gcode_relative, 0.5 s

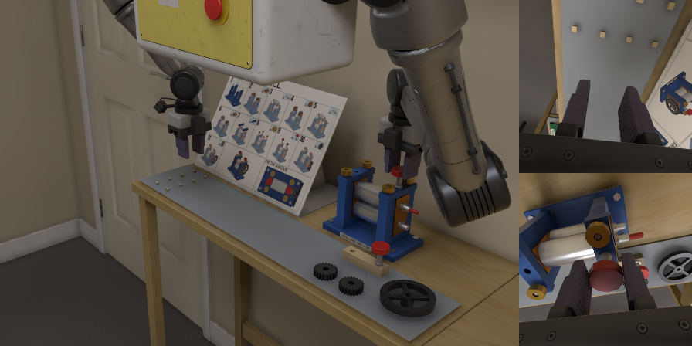R 408 -29 184, 1 0 -100, -5 -100 0, 35. L 239 477 118, 0 0 -100, 100 -1 0, 34. Base. Camera -568 -680 668, 61 68 -40, 75 -67 1

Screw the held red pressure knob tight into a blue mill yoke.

T1 G91 G1 X-0.4 Y0.0 Z-0.5 A-0.1 B0.4 C-11.0 S27.4
